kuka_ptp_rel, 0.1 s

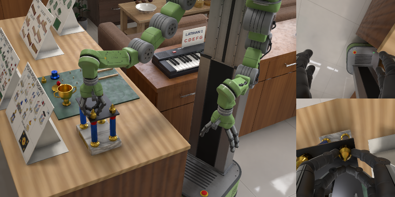R joints 3 47 5 57 125 141 156, 660 -226 974, 0 0 -100, 83 -55 0, 21, tips 18 -19 146, 18 17 146, -18 6 142, -18 -6 142. L joints 10 -34 60 88 118 151 -163, 384 252 908, 0 0 -100, 0 -100 0, 126, tips 18 74 147, 18 -74 147, -18 -74 147, -18 74 147. Torso joints 759. Base. Camera 1532 731 1956, -65 -49 -58, -63 78 4

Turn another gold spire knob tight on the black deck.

R: PTP_REL {A1 0.06, A2 0.05, A3 -0.14, A4 0.13, A5 0.12, A6 0.03, A7 2.15}
R: GRIP(5.7)
